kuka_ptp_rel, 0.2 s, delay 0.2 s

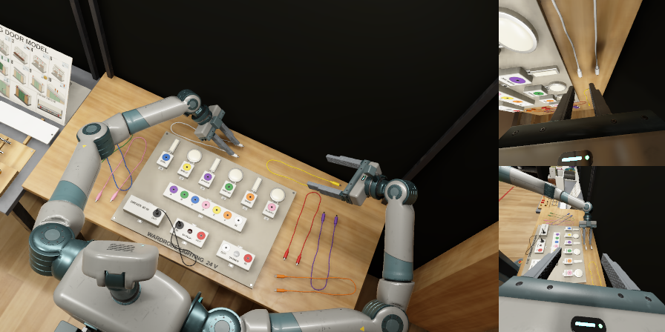R joints 84 64 -64 89 131 -78 -53, 628 -310 388, 14 80 -58, 98 -17 0, 100. L joints 65 22 -70 63 104 -63 118, 738 11 63, 1 -71 -71, 100 2 0, 37. Torso joints 766. Base. Camera -93 -246 1751, 42 9 -90, 42 -90 11

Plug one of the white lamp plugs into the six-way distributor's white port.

L: PTP_REL {A1 -1.14, A2 -0.09, A3 -1.17, A4 -0.76, A5 0.62, A6 2.29, A7 -1.59}
L: GRIP(25.6)
